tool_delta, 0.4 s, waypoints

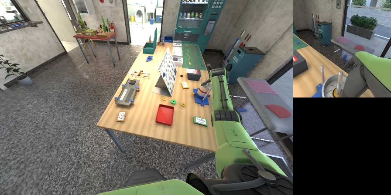R 492 498 594, -9 90 43, 98 0 19, 72, tips 15 -12 123, 15 105 124, 6 44 74, -10 40 66. Base. Head -8 48. Camera 653, 0 74 67, 100 0 0

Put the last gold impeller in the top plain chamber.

R529500440500500501501t500499500i500500500m500500500r500500500 B500500500 E499501
